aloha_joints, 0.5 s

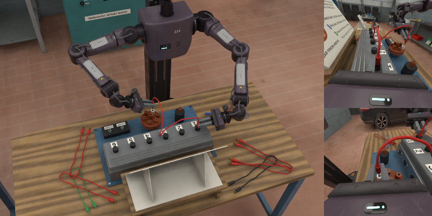R joints 47 85 -58 112 -45 49 -140, 408 -203 153, 0 90 -43, 100 0 0, 14. L joints 83 24 -105 52 -8 69 -113, 626 -12 164, -18 -95 -25, -98 18 -1, 14. Torso joints 679. Base. Camera 1624 -562 1590, -62 21 -76, 32 95 1
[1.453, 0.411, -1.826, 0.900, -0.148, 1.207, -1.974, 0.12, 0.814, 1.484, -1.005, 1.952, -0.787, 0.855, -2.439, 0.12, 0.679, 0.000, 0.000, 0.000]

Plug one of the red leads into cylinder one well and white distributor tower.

[1.468, 0.422, -1.837, 0.928, -0.160, 1.181, -1.967, 0.00, 0.815, 1.485, -1.004, 1.954, -0.787, 0.856, -2.437, 0.00, 0.678, 0.000, 0.000, 0.000]
